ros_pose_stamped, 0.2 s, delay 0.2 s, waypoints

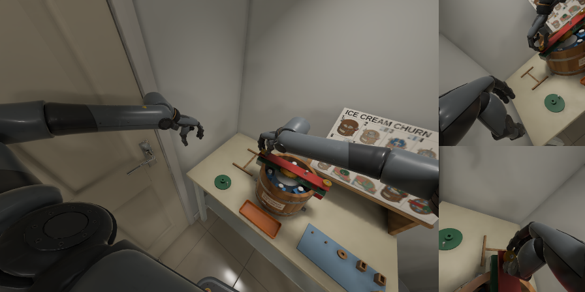R 682 33 247, 1 0 -100, 75 66 1, 22, tips 17 27 123, 25 65 124, 6 65 124, -13 40 65. L 544 341 323, 1 -1 -100, -92 38 -1, 56, tips 17 -10 124, 27 -83 125, 6 -83 125, -13 -40 67. Base. Camera 127 33 741, 68 29 -67, 39 -92 0
right_pose: {position: {x: 0.6824, y: 0.0331, z: 0.2467}, orientation: {x: 0.411, y: 0.912, z: 0.002, w: 0.002}}
right_gripper: {position: 0.0215}
right_thumb: {thumb_x: 0.0166, thumb_y: 0.0269, thumb_z: 0.1231}
right_index: {index_x: 0.0251, index_y: 0.0649, index_z: 0.1243}
right_middle: {middle_x: 0.0056, middle_y: 0.0651, middle_z: 0.1244}
right_ring: {ring_x: -0.0131, ring_y: 0.0401, ring_z: 0.0646}
left_pose: {position: {x: 0.5440, y: 0.3410, z: 0.3227}, orientation: {x: -0.557, y: 0.831, z: -0.004, w: 0.001}}
left_gripper: {position: 0.0562}
left_thumb: {thumb_x: 0.0169, thumb_y: -0.0104, thumb_z: 0.1237}
left_index: {index_x: 0.0268, index_y: -0.0829, index_z: 0.1247}
left_middle: {middle_x: 0.0056, middle_y: -0.0834, middle_z: 0.1248}
left_ring: {ring_x: -0.0131, ring_y: -0.0399, ring_z: 0.0667}
base: {forward: 0.0000, left: 0.0000, turn_left: 0.000}

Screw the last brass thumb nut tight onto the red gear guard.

right_pose: {position: {x: 0.6827, y: 0.0334, z: 0.2467}, orientation: {x: 0.496, y: 0.868, z: 0.002, w: 0.001}}
right_gripper: {position: 0.0068}
right_thumb: {thumb_x: 0.0211, thumb_y: 0.0622, thumb_z: 0.1085}
right_index: {index_x: 0.0241, index_y: 0.0489, index_z: 0.1185}
right_middle: {middle_x: 0.0056, middle_y: 0.0471, middle_z: 0.1168}
right_ring: {ring_x: -0.0132, ring_y: 0.0401, ring_z: 0.0603}
left_pose: {position: {x: 0.5437, y: 0.3408, z: 0.3220}, orientation: {x: -0.557, y: 0.831, z: -0.004, w: 0.001}}
left_gripper: {position: 0.0576}
left_thumb: {thumb_x: 0.0168, thumb_y: -0.0105, thumb_z: 0.1237}
left_index: {index_x: 0.0273, index_y: -0.0837, index_z: 0.1247}
left_middle: {middle_x: 0.0056, middle_y: -0.0835, middle_z: 0.1248}
left_ring: {ring_x: -0.0131, ring_y: -0.0399, ring_z: 0.0668}
base: {forward: 0.0000, left: 0.0000, turn_left: 0.001}
